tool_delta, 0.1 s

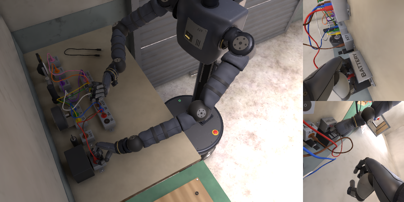R -291 956 702, -90 -13 -42, 43 0 -90, 11, tips 18 29 106, 17 65 108, 7 43 74, -10 40 66, -22 39 60. L -263 1169 474, -64 44 -63, 69 -2 -72, 1, tips 13 -36 105, 18 -59 107, 7 -45 63, -10 -43 56, -22 -42 51. Base. Camera 1214, 0 82 57, 100 0 0

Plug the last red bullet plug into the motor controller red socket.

R500499500500500500499t500500500i500500500m500500500r500500500l500500500 L498498499500500500503t500501500i500498500m500499499r500499500l500500500 B500500500
